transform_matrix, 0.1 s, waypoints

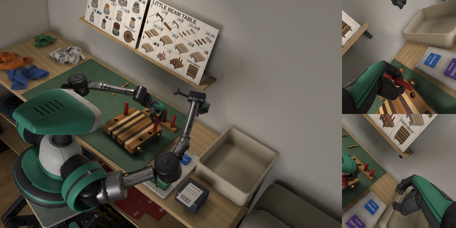R 658 -134 1139, 0 0 -100, 90 43 0, 26, tips 15 26 125, 24 68 126, 7 67 125, -10 40 66, -21 39 60. L 585 38 1006, 1 0 -100, -98 18 -1, 12, tips 15 -32 124, 24 -60 125, 5 -59 125, -10 -43 56, -22 -42 51. Base. Camera -320 -886 2232, 55 50 -67, 76 -64 14
right matrix: -0.426 0.905 -0.004 0.658 0.905 0.426 0.000 -0.134 0.001 -0.004 -1.000 1.139; gripper: 0.026; thumb: 0.015 0.026 0.125; index: 0.024 0.068 0.126; middle: 0.007 0.067 0.125; ring: -0.010 0.040 0.066; little: -0.021 0.039 0.060
left matrix: -0.181 -0.984 0.006 0.585 -0.984 0.181 -0.003 0.038 0.002 -0.007 -1.000 1.006; gripper: 0.012; thumb: 0.015 -0.032 0.124; index: 0.024 -0.060 0.125; middle: 0.005 -0.059 0.125; ring: -0.010 -0.043 0.056; little: -0.022 -0.042 0.051
base: 0.000 0.000 0.000

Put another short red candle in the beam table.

right matrix: -0.425 0.905 0.001 0.657 0.905 0.425 -0.001 -0.134 -0.001 0.000 -1.000 1.140; middle: 0.007 0.068 0.125; ring: -0.010 0.040 0.065
left matrix: -0.186 -0.983 0.006 0.581 -0.983 0.186 0.002 0.034 -0.003 -0.005 -1.000 1.002; gripper: 0.000; thumb: 0.017 -0.044 0.121; index: 0.022 -0.051 0.122; middle: 0.006 -0.056 0.124
